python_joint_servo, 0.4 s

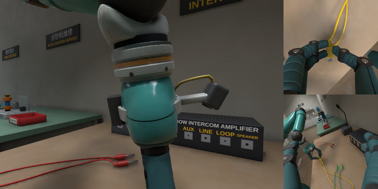R joints 51 50 21 103 -59 80 -108, 482 -215 343, 19 98 -7, 93 -20 -29, 126, tips 0 -75 146, 12 74 147, -12 74 147. L joints 128 61 -102 144 79 -66 141, 339 103 77, 21 -5 -98, -86 -48 -16, 5, tips 0 10 143, 12 -12 145, -12 -12 145. Torso joints 424. Base. Head 29 2. Camera 181 44 207, 87 48 -3, 48 -88 0
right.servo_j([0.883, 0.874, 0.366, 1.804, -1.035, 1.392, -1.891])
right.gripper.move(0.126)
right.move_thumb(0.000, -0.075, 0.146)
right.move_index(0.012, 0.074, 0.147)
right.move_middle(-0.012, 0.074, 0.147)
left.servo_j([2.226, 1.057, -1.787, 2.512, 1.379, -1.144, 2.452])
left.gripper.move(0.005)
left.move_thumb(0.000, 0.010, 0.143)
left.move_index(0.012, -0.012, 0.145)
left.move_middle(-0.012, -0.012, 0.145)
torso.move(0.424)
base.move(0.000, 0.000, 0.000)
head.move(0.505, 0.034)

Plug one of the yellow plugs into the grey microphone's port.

right.servo_j([0.883, 0.874, 0.367, 1.808, -1.033, 1.391, -1.889])
left.servo_j([2.228, 1.060, -1.786, 2.516, 1.381, -1.145, 2.453])
left.gripper.move(0.000)
left.move_thumb(0.000, -0.011, 0.131)
left.move_index(0.012, 0.006, 0.137)
left.move_middle(-0.012, 0.007, 0.136)
base.move(0.033, -0.012, 0.000)
